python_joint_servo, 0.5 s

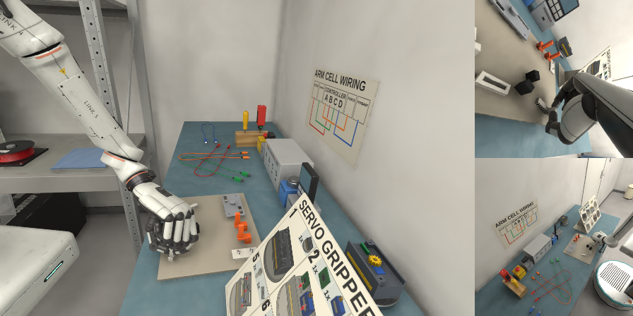R joints -62 24 133 -86 66 98, 390 223 25, 6 -46 -88, 99 -9 12, 0, tips 25 51 154, 26 78 157, 9 61 98, -14 57 87, -30 57 79. Torso joints 573. Base. Camera 581 -190 518, -7 90 -44, 100 9 4
arm.servo_j([-1.080, 0.418, 2.314, -1.496, 1.156, 1.709])
arm.gripper.move(0.000)
arm.move_thumb(0.025, 0.051, 0.154)
arm.move_index(0.026, 0.078, 0.157)
arm.move_middle(0.009, 0.061, 0.098)
arm.move_ring(-0.014, 0.057, 0.087)
arm.move_little(-0.030, 0.057, 0.079)
torso.move(0.573)
base.move(0.000, 0.000, 0.000)

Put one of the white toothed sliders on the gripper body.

arm.servo_j([-1.066, 0.390, 2.301, -1.487, 1.168, 1.658])
arm.move_thumb(0.025, 0.056, 0.152)
arm.move_index(0.027, 0.073, 0.154)
arm.move_middle(0.009, 0.061, 0.091)
arm.move_ring(-0.015, 0.059, 0.080)
arm.move_little(-0.030, 0.058, 0.074)
